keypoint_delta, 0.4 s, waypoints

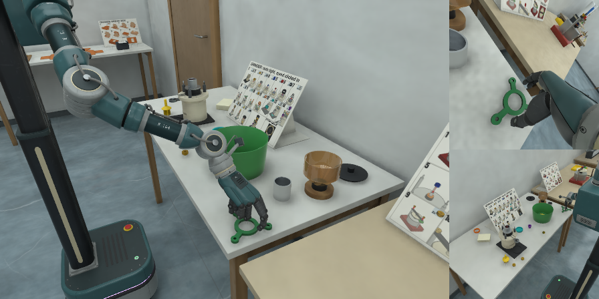R 38 554 626, -1 100 -1, 78 1 -63, 83, tips 15 -2 125, 23 97 125, 6 96 125, -10 40 66, -21 39 60. Base. Camera 1333, -2 48 88, 100 4 0

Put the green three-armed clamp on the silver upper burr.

R501527504507500495496499499t501502500i500495501m500496500r500500500l500500500 B500500500
